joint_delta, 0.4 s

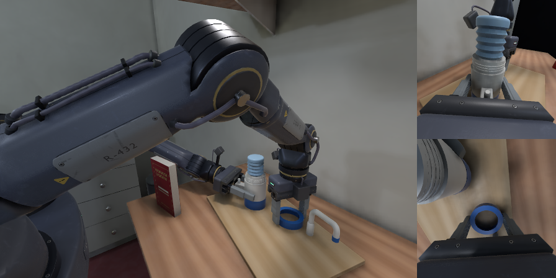R joints 14 62 13 58 -35 62 -57, 625 -284 27, 0 0 -100, 91 -42 0, 70. L joints 14 94 47 66 44 22 42, 615 -175 59, 30 -94 -15, -95 -30 0, 64. Torso joints 481. Base. Camera 195 -509 387, 58 77 -29, 79 -61 -5

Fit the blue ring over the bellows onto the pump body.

R501499501499500503494493 L500498498499500502502490 B500500500
